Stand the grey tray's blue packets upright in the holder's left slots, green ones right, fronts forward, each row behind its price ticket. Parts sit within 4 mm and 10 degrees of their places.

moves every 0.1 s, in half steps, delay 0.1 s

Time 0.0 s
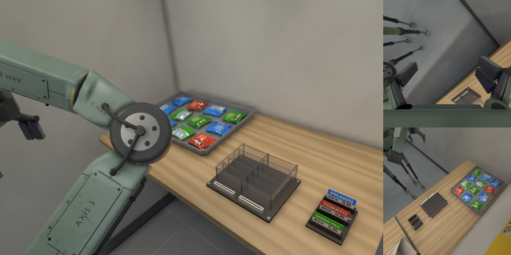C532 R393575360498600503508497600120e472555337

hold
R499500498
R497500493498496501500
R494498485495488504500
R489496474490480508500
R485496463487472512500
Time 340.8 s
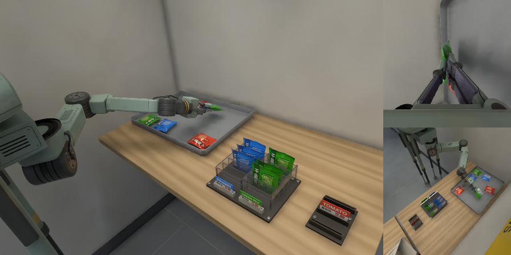C532 R501634507564542565470591470001e372600477

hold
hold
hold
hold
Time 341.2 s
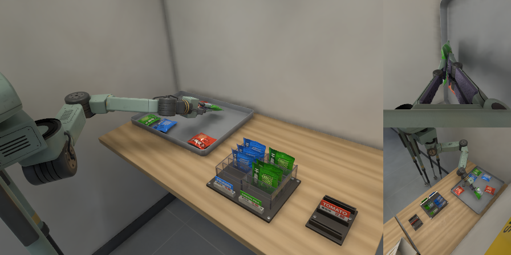C532 R501634507564542565470591470001e372600477

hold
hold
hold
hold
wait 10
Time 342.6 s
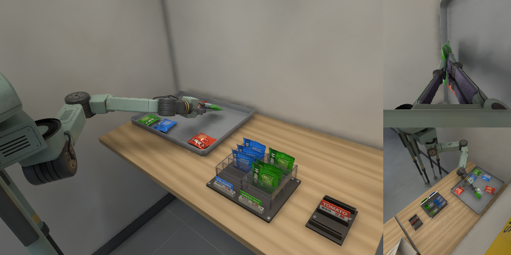C532 R501634507564542565470591470001e372600477

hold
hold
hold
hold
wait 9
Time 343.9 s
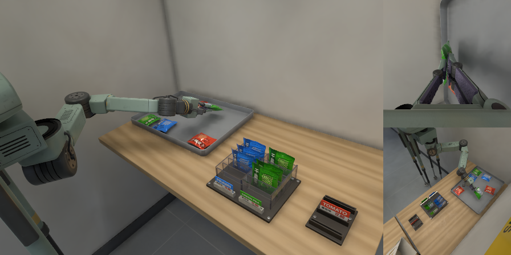C532 R501634507564542565470591470001e372600477

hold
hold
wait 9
R502514499495500504500
R501530497492500507500
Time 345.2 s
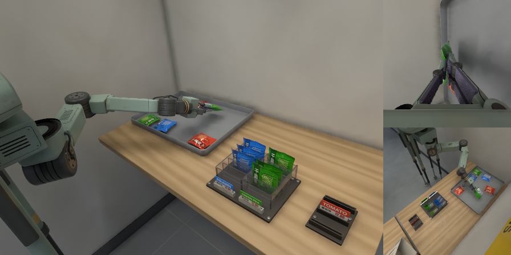C532 R501634507564542565470591470001e372600477

R498532496490500508500
R493526494492500507500
R489514489492500507500
R486508486492500507500
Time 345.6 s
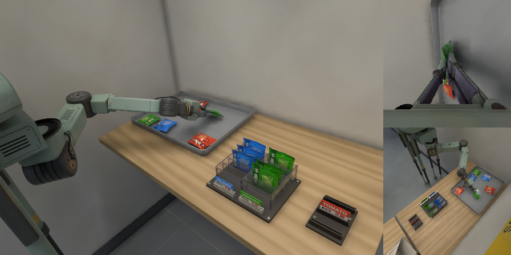C532 R501640507561549562466587465001e373600477

R486502486492500507500
R488502487489500511500
R492498490486500514500
R493494494483500516500e510456498
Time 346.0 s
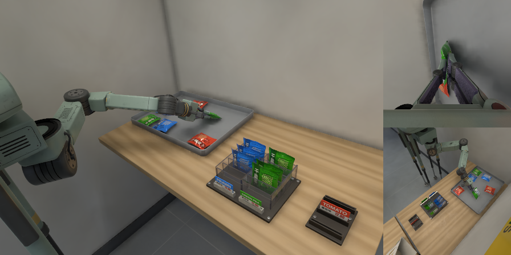C532 R498641504558556559460583460001e373596477

R497490497482500518500e518448497
R501486502479500522500
R503486503475500523500
R506486504475500523500
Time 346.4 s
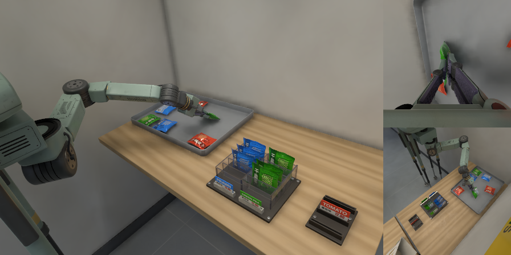C532 R497639504548573549449568448001e379584476

R506488504482500518500
R505492502487500512500
R501498502494500507500
hold
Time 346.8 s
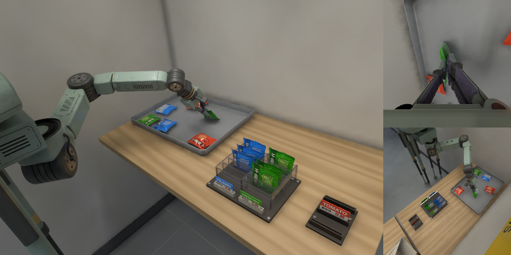C532 R498637504539583540442556441001e384582476

R500500500500500500500
hold
hold
hold
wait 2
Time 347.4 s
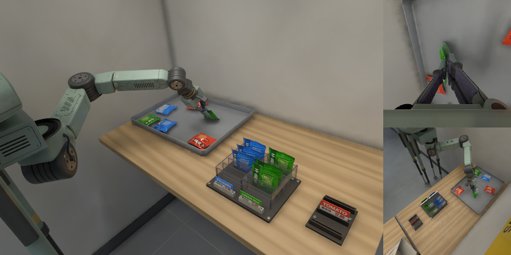C532 R498637504538584539441555440001e384582476

hold
hold
hold
hold
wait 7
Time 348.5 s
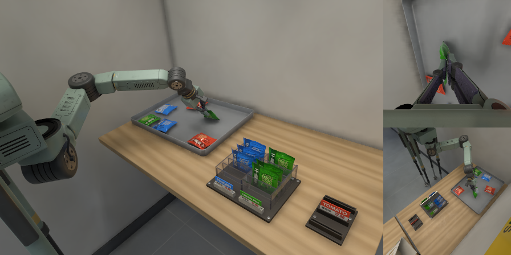C532 R498637504538584539441555440001e384582476

hold
hold
hold
hold
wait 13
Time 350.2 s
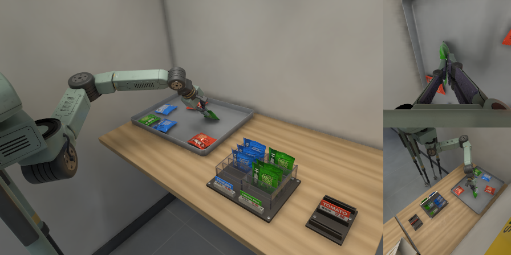C532 R498637504538584539441555440001e384582476

hold
hold
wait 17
R497500499
R493500494497500503500
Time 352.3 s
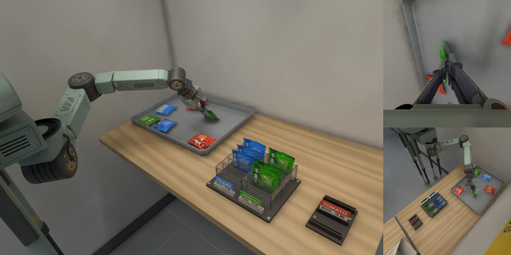C532 R498637504538584539441555440001e384582476

R487500488493500505500
R483500485492500507500
R482502483491500510500
R485502484489500511500
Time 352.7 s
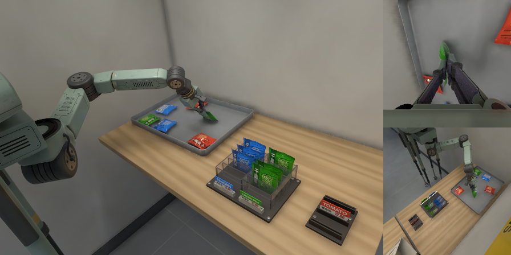C532 R496637502536586536439550439001e384581476

R486502486489500509500
R486500486493500505500
R488500486
hold
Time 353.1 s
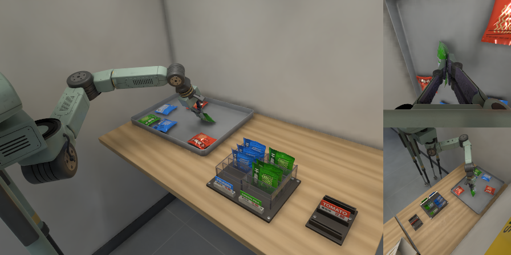C532 R493637499530590530436543436001e384580476

R499500498
hold
hold
hold
hold
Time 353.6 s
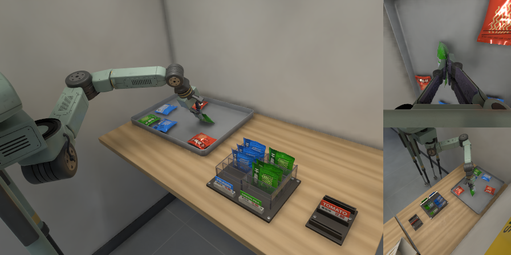C532 R492637498530590530436543436001e383580476

hold
hold
hold
hold
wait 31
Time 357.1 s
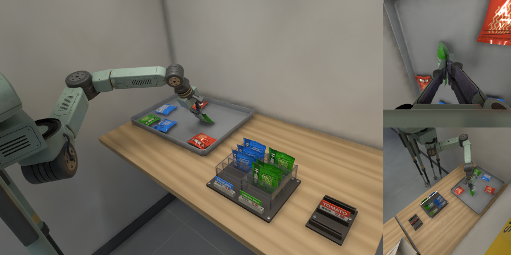C532 R492637498530590530436543436001e383580476

hold
hold
hold
hold
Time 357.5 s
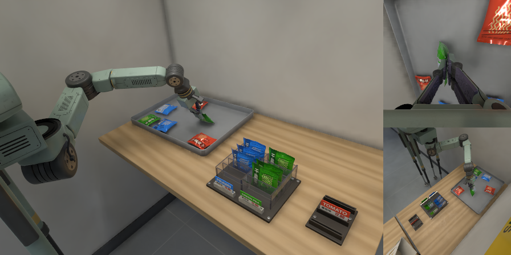C532 R492637498530590530436543436001e383580476

hold
hold
hold
hold
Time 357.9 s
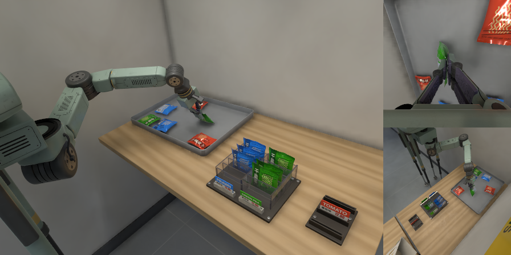C532 R492637498530590530436543436001e383580476

hold
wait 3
R494502496489500511500
R490502491477500524500
R489502489473500528500
